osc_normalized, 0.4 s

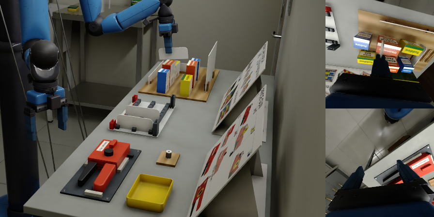R 281 -558 125, 0 -1 -100, 48 88 0, 94. L 473 260 178, 16 2 -99, 3 100 3, 2. Base. Camera 805 -1631 683, -17 91 -38, 98 20 6

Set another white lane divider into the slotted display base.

[0.000, 0.000, 0.000, 0.000, 0.000, 0.000, -1.00, -0.068, -0.586, -0.059, -0.051, 0.032, -0.008, 0.99, 0.000, 0.000, 0.000]
